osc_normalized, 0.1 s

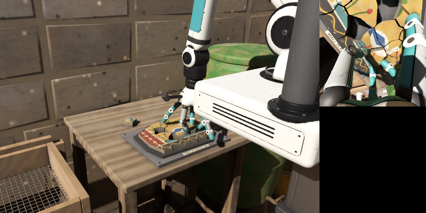R 392 6 49, 0 0 -100, 24 -97 0, 40, tips 0 -27 147, 102 -33 138, 17 24 147, -16 22 147, -103 -33 137. Base. Camera -282 618 488, 76 -53 -37, -57 -82 1

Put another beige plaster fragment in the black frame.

[0.000, 0.000, -0.006, 0.000, 0.000, 0.000, 0.51, 0.000, -0.019, 0.006, 0.000, 0.000, 0.000, 0.004, 0.015, 0.007, -0.006, 0.000, 0.006, 0.006, 0.006, 0.006, 0.000, 0.000, 0.000]
